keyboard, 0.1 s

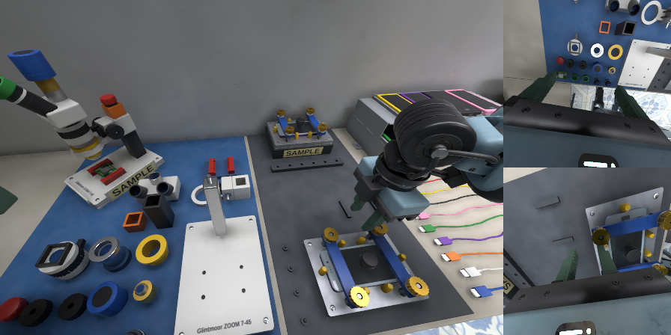R 234 353 208, 0 100 0, 12 0 -99, 37. L -305 149 103, -1 100 1, 100 1 3, 110. Base. Camera 413, 0 71 71, 100 0 0

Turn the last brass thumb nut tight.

R> d2 w4 x1
